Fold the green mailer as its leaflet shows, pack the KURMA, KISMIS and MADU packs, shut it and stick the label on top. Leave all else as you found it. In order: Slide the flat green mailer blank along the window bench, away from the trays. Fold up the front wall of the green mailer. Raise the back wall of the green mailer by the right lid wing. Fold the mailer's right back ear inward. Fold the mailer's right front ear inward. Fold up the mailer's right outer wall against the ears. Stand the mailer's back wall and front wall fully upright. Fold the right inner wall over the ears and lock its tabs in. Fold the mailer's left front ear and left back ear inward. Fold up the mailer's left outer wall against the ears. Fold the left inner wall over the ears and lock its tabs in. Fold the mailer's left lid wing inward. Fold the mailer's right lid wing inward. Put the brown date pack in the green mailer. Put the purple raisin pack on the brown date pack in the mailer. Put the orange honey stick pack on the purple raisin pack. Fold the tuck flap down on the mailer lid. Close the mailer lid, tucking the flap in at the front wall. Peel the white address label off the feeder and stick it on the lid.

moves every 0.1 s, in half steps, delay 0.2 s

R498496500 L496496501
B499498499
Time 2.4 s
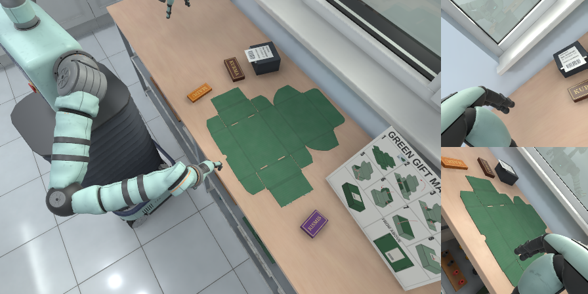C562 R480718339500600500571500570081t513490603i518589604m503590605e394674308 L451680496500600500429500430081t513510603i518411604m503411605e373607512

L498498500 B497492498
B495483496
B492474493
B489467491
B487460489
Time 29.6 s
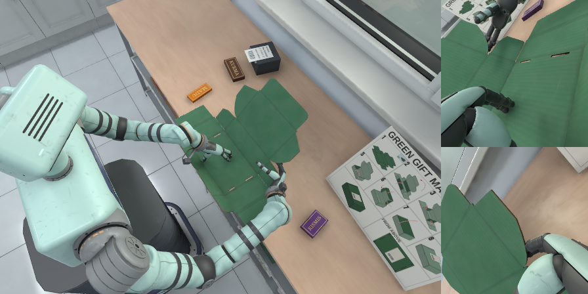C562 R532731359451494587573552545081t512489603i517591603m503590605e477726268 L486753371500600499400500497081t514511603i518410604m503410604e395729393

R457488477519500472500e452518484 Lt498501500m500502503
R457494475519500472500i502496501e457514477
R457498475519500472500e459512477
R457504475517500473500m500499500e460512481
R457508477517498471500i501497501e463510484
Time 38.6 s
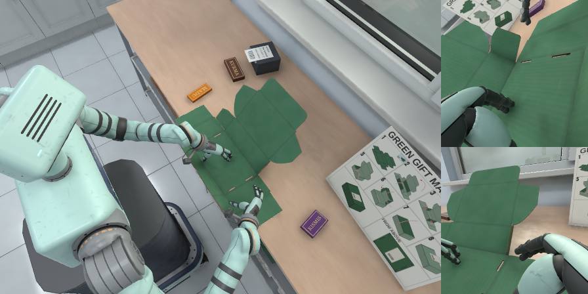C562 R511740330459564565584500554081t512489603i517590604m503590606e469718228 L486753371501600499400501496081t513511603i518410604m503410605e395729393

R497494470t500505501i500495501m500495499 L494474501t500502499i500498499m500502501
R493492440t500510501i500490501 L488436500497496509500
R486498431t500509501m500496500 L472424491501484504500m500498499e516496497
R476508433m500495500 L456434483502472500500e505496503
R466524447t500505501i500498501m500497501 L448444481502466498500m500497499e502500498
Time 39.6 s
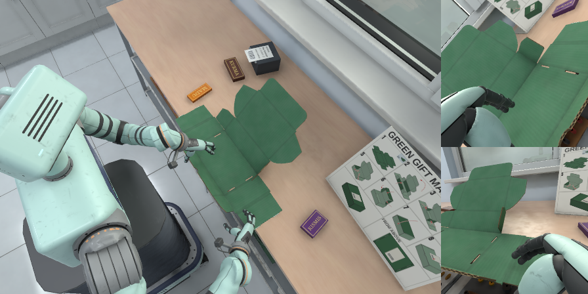C562 R504745311459564565585500553067t513500604i518579605m504580605e456712213 L471734365501600500407501462081t513513602i518411604m503408604e396729390

L491576497500492502500
Ri499500500 L507580507
L508550509
hold
L498498500
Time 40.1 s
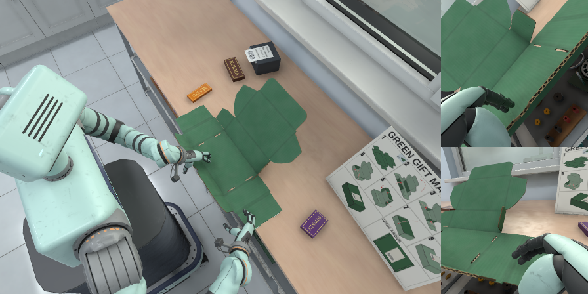C562 R504745311459564565584500553068t512499604i518580605m504580605e456712213 L468751364500600500412500452081t513513602i518411604m503408604e389730392

hold
hold
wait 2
R496496501 L498496500
hold
hold
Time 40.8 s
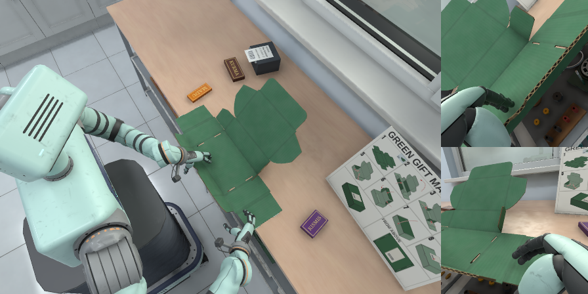C562 R504745311459564565584500554068t512499604i517580605m504580605e456712213 L468751364500600500412500452081t513513602i518411604m503408604e389730393

hold
R493502505 L494502503500504500500
R490508512 L493508505500508500500
R489508516 L494508509500510498500
R489506516 L494506509500512498500
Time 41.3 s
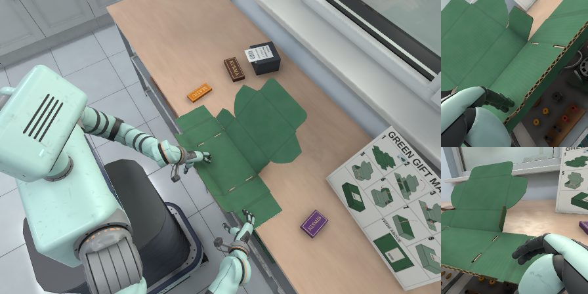C562 R503746312459564565584500553068t512499604i517580605m504580605e456712213 L468752364500600500411500454081t513513602i518410604m503408604e389730394

R493504518 L492504512500520500500
R497504519 L490504514500530502500
R498502521 L493502518498534502500
R500500520 L493502518498536502500
R500500520 L495504517498538502500
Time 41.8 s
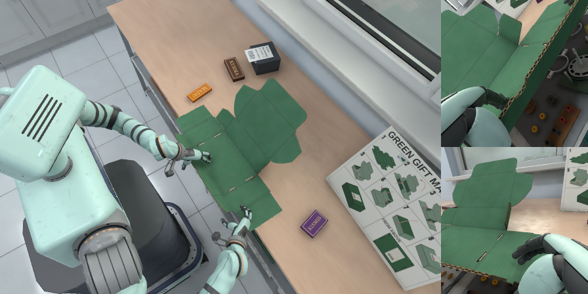C562 R501748317459564565584500554068t512499604i517580605m504580605e456715217 L467753367501600501404501473081t513513602i518410604m504407604e386725404

R499500518 L497504517498536502500m500501500e500454557
R499500518 L497504519498536502500t500499500m501502501
R504500522 L499504518498536502500
R520496531 L499504518498536502500
R536492540e532518541 L501504516499534504500t499500500
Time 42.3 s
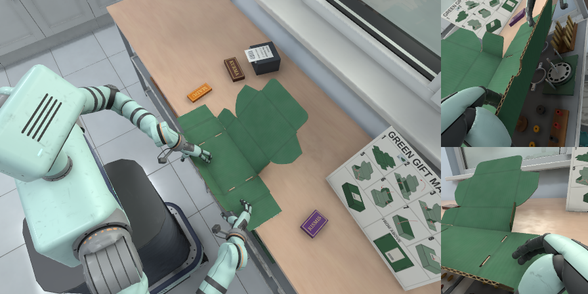C562 R502749322459564565584500554068t512499604i517580605m504580605e457718221 L466753371501600500400501508081t513513602i518410604m503407603e385714420

R541486546e537518546 L500504510499522504500m502503501
R537482546500502498500e540510542 L499504504
R523480551e532510545 Lt499500500
R510482557e523516551 Lm501503502
R492488560e509520551
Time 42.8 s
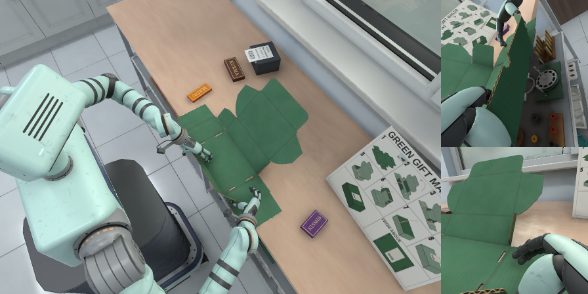C562 R511747334459564565585500553070t512498604i517580605m504580605e466722231 L466753374501600500404501527081t513512602i518410604m503407603e386706427

R476492557t502502500e496522547
R462498549i501501500e483522542 Lm502504502
R452504541e471522534
R446508526t503501501e461520521
R445510512
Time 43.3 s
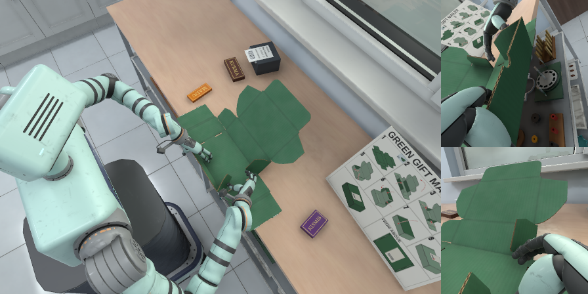C562 R506745349460564565585500553068t512499604i517579605m504580605e467727244 L466753374501600499404501527081t512512602i518410604m503408604e386706427

R464506504 Lt500501500
Rt501499500
R498498500t501498500 Lt501500500
hold
Rt500497499 Lm501505501
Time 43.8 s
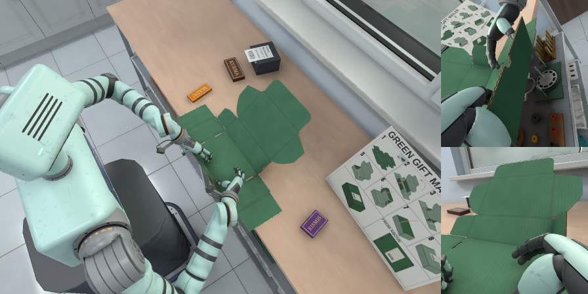C562 R496747352460564565585499553067t514501605i518580605m503580605e459731247 L466753374501600499404502527081t512514602i518410604m503407604e386706427

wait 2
Rt499497499
hold
Lm501505501
Rt498497500
Lt499500500m502506501
Rt498497500
hold
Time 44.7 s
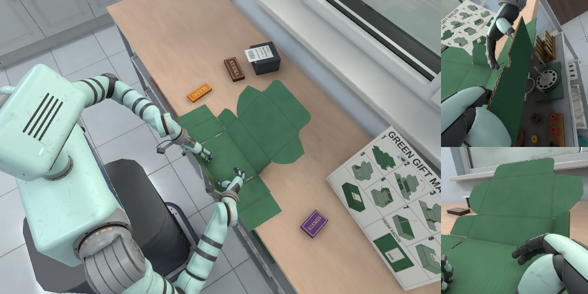C562 R497747352460564565585499553068t514499604i518580605m503580605e459731247 L466753374501600499404501527081t513513602i518410604m503407604e386706427

hold
R531492468t498491498i500506500m500505500 Lm501506502
R564484436t498484496i500511498m500511499 Lt500499500
R561476418502508502500t499478491i500515495m500516496
R539474410507518503500t500486494i500511495m500513496
